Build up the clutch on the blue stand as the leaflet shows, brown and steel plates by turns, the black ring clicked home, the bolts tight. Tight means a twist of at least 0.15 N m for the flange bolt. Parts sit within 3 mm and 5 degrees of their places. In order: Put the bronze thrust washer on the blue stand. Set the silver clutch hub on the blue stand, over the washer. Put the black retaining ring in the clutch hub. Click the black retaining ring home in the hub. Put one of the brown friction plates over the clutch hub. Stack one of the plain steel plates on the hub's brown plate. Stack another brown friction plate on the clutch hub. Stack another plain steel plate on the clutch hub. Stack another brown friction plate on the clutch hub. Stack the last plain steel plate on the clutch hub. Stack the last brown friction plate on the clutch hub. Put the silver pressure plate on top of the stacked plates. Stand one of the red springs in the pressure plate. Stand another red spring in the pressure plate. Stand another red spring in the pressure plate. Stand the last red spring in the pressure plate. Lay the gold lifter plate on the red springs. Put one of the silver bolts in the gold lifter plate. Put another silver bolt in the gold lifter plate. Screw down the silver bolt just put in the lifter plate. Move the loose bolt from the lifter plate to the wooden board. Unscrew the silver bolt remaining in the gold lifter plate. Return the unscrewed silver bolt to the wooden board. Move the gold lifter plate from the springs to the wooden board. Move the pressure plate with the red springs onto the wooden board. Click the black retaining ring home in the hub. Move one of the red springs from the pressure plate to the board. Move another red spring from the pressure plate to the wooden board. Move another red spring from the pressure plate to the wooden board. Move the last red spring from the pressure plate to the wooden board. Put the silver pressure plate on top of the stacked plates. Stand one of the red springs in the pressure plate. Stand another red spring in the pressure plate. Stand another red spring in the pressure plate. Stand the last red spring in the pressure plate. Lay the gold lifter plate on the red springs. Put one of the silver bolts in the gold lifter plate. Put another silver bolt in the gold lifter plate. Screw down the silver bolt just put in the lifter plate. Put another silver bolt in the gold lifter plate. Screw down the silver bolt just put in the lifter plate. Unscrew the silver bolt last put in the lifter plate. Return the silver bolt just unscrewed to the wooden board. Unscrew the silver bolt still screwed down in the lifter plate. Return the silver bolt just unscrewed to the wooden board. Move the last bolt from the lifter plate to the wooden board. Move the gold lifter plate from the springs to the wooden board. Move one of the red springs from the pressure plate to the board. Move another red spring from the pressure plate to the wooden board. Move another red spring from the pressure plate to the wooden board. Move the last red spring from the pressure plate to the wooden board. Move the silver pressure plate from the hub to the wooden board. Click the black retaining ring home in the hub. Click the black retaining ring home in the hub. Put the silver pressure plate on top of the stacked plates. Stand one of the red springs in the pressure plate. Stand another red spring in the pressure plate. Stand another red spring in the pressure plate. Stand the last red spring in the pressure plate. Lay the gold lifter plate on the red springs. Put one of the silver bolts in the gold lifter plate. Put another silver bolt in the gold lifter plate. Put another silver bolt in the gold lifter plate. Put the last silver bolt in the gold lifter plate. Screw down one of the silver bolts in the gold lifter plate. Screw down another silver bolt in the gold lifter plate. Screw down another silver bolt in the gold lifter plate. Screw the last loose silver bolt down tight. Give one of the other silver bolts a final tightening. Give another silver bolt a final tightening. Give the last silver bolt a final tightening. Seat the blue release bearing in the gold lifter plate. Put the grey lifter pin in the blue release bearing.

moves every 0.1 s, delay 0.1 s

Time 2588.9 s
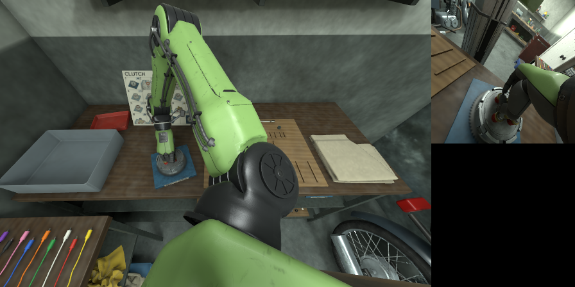C552 R457635334500600496513496401000t518535606i519556608m507544572r490540564e482527345 E434552

Rt501508497i502492496m500500497r500500497
Rm500500497
R500500500500501500500m500500497r500500497
R500500500501507500500m500500497r500501497
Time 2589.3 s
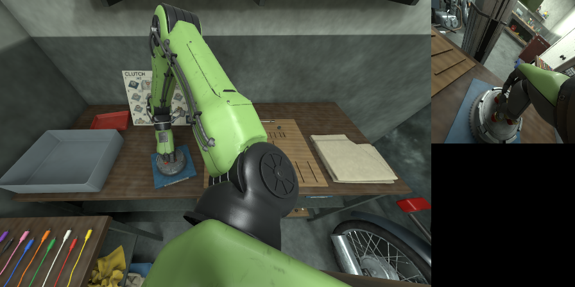C552 R457635334500600496512496401000t518535606i520556608m507544569r490540560e482527345 E434552

R500501500503513500500t500506497i500493496m500500497
R500501500503516500500t500503498i500495497m500500497r500501498
R500500501502517500500i500496498m500501498r500501499
R500500501501517500500t500503499
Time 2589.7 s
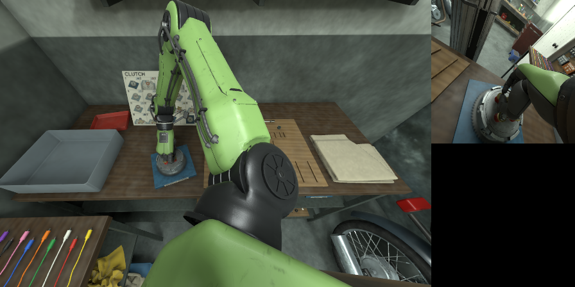C552 R457635334500600499493499400000t518535606i519556608m507544565r490541557e487526347 E434552

R499501501500517500500
R500500501500517500500t500504498i500495497
R500500501500516500500t500505497m500500499r499501499
R500500501499516500500t501506497i501494496
